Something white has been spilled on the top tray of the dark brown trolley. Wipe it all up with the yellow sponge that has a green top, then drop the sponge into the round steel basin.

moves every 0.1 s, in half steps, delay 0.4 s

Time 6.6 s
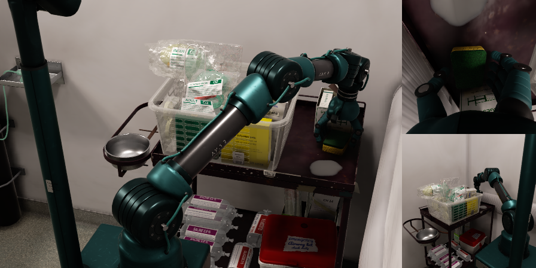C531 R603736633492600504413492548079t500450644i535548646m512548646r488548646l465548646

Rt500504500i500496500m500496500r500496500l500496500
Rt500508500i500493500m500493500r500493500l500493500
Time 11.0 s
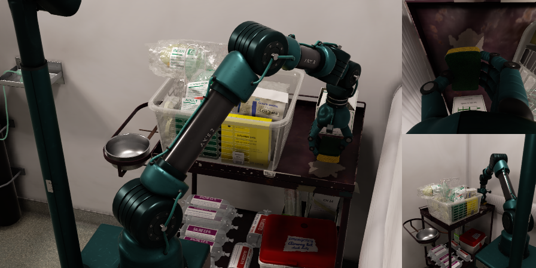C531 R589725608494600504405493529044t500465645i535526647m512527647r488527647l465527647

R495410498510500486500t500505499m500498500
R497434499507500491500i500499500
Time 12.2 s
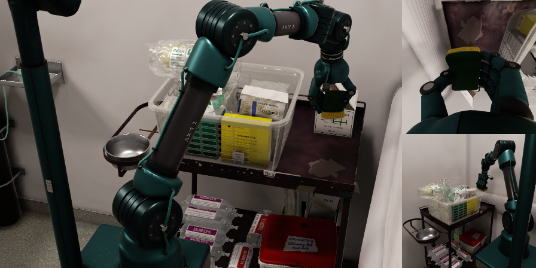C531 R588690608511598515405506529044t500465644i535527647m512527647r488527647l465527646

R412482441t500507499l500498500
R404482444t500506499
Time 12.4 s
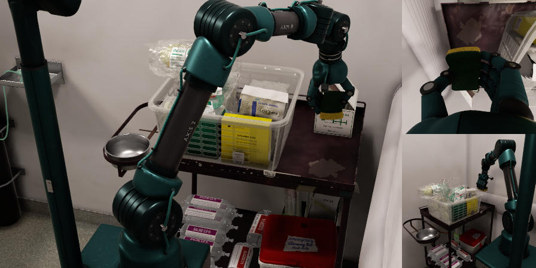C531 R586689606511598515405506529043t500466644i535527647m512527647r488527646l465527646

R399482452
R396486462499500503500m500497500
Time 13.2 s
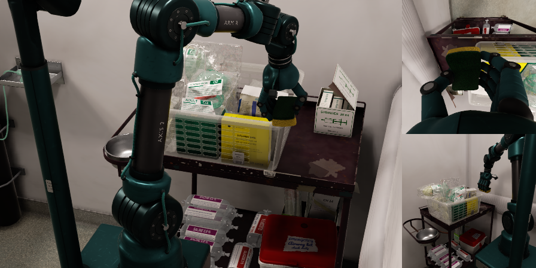C531 R549683588511598515405506529043t500466644i535527647m512528647r488527646l465527647

R393500533t500506499
R393500533500500504500m500497499
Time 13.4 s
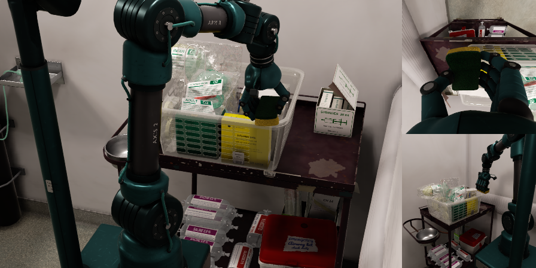C531 R537683588510598515405506529044t500466644i535527647m512528647r488527647l465527647

R393500533t500507498i500497499
R391500534500500504500
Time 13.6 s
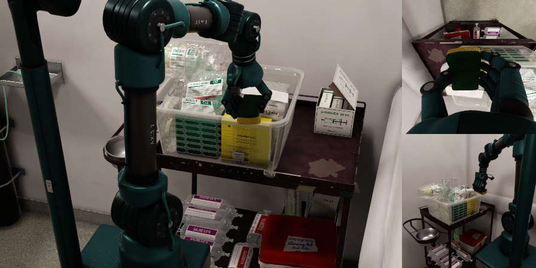C531 R525682590509599514404505529045t500465645i535527647m512528647r488528647l465527647

R394500535500500504500
R392500536t500507499
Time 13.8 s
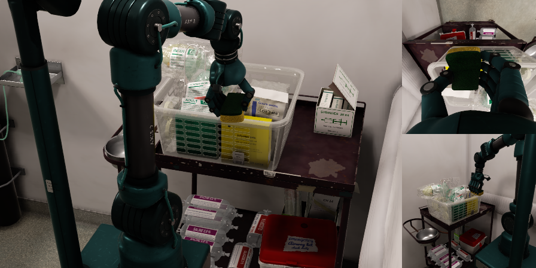C531 R514682593509599514405505529045t500464645i535527647m512528647r488528647l465527647

R394500535500500504500t500508499r500497499
R391500534m500497499
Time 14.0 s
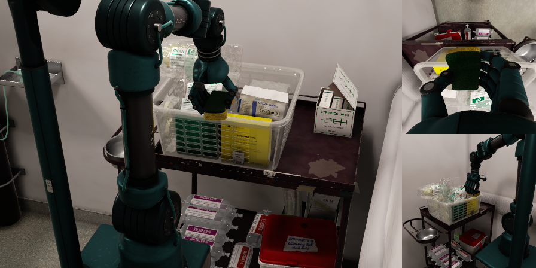C531 R500682597508599513405504530044t500465644i535527647m512527647r488528647l465527647

R391500534500498504500
R394500535
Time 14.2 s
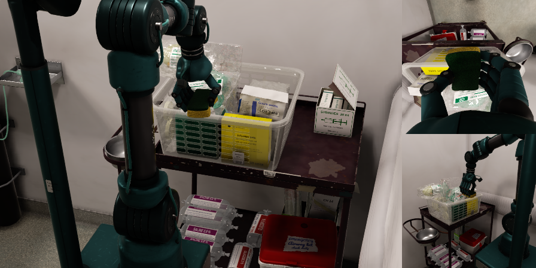C531 R489682601507599513405503530044t500465644i535527647m512527647r488528647l465527647

R392502538500500504500t500507499
R394506542500500504500
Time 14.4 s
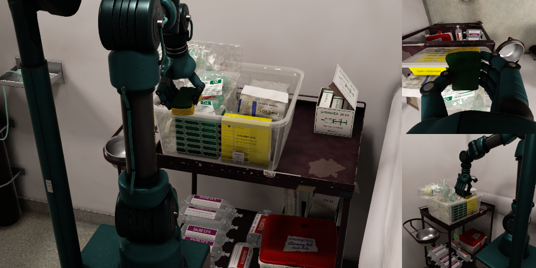C531 R481682603506599513405502530044t500465644i535527647m512527647r488527647l465527647

R401514550500500504500
R410524561498500505500t500506500
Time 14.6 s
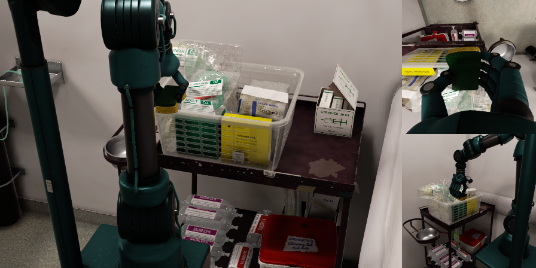C531 R470682607505599513404501529043t500466644i535527647m512527647r488527646l465527647

R425536573495500504500
R440548580t500506499
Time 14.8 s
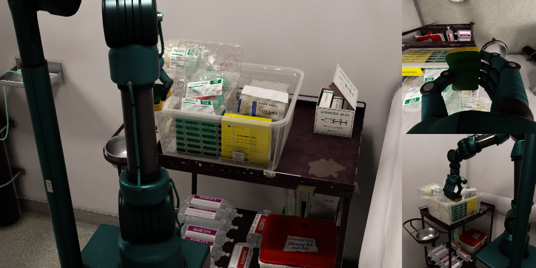C531 R458683610504599512404501529043t500466644i535527647m512527647r488527646l465527647

R457558586496500501500
R471564588494500502500r500498500
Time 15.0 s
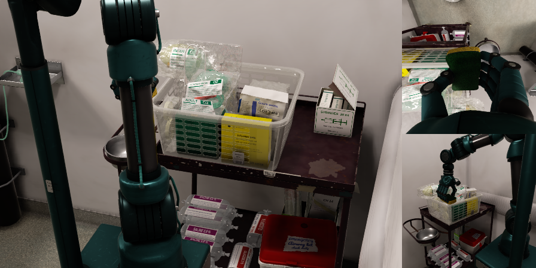C531 R448684616503599512404500529043t500466644i535527647m512527647r488527646l465527647

R480570591494500502500
R485574585494498502500
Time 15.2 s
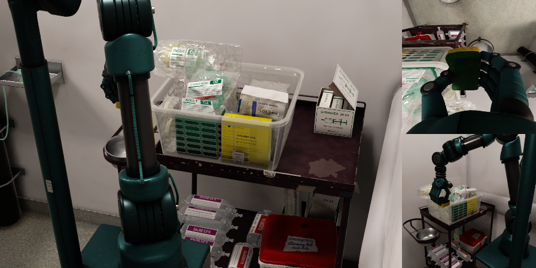C531 R439690625503600509404500530044t500465645i535527647m512527647r488527646l465527647

R489582573
R491594561498500501500
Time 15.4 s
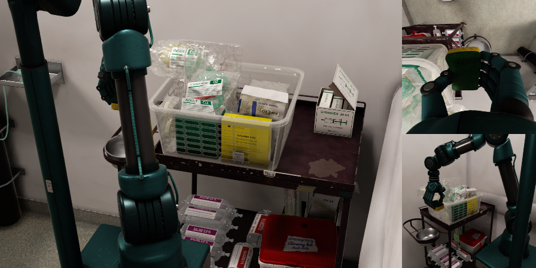C531 R437694632502600508404500530044t500465645i535527647m512527647r488527646l465527647

R493604539
R497608520499500503500
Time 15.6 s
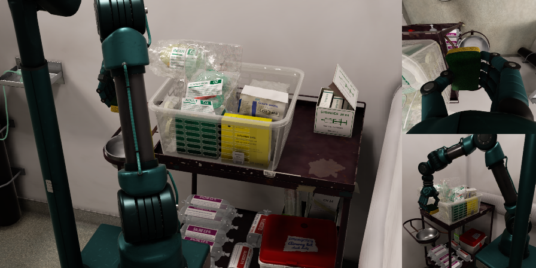C531 R434702641502600506404500530044t500465645i535527647m512527647r488527647l465527647

R498606507
R501598502
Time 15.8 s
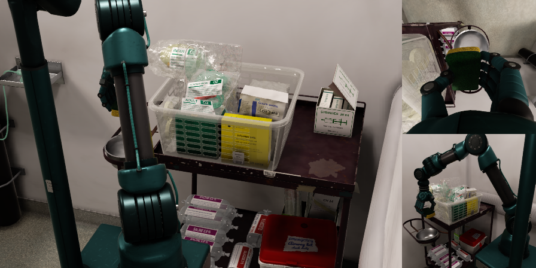C531 R433710648502600504404500529044t500465645i535527647m512527647r488528647l465527647

R499582498502500499500
R501564497
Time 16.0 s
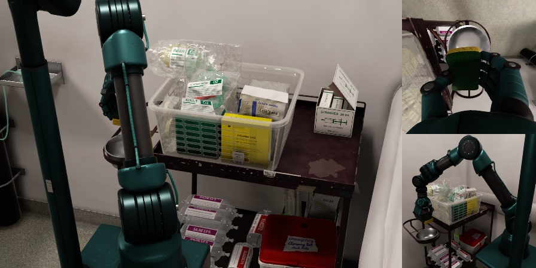C531 R432724652501600503404500529044t500465645i535527647m512527647r488528647l465527647

R500550500
R500540500
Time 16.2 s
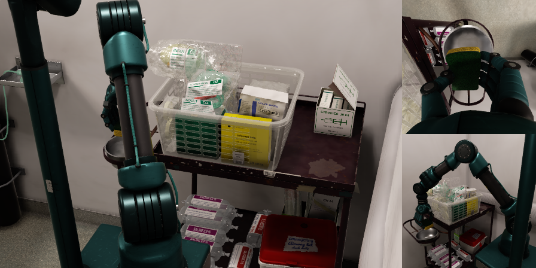C531 R432732652501600503404500529044t500465645i535527647m512527647r488528647l465527647

R500522500
hold
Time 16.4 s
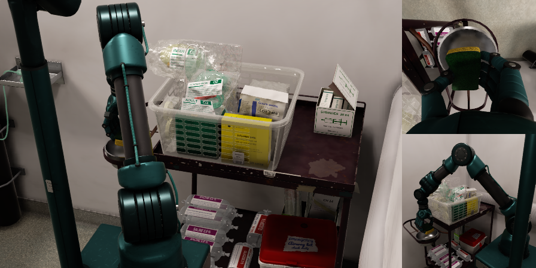C531 R433742652501600503404500529044t500465645i535527647m512527647r488528647l465527647

hold
Ri500498500
